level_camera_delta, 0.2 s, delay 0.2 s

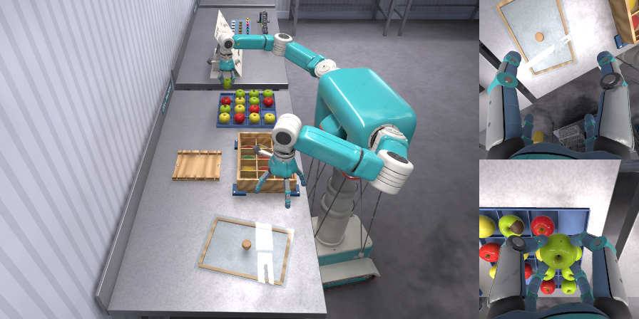R -71 930 1655, -1 100 0, 72 1 70, 48, tips 0 -30 123, 29 0 123, 0 31 123, -31 0 123. L 121 772 734, 0 100 0, -20 0 98, 126, tips 0 73 123, 73 0 123, 0 -73 123, -73 0 123. Base. Camera 1067, 0 67 74, 100 0 0

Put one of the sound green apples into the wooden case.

R517493401499500501485t500514495i479500492m500478492r522500492 L500500500 B500500500
